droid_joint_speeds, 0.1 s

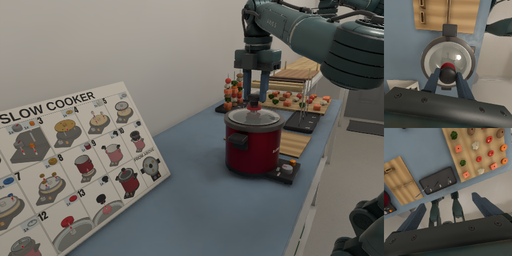R joints 111 34 -87 102 -70 100 -109, 415 -113 286, 0 0 -100, 0 -100 0, 110. L joints 94 73 -78 106 95 -105 -57, 409 375 218, 0 0 -100, -100 1 0, 38. Torso joints 414. Base. Camera 73 949 399, 66 -64 -38, -71 -70 -4

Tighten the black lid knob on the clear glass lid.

[0.00, 0.00, 0.00, 0.00, 0.00, 0.00, 0.00, 0.00, -0.10, -0.04, 0.12, -0.03, -0.05, -0.04, -2.04, 0.75, 0.000, 0.000, 0.000, 0.00]
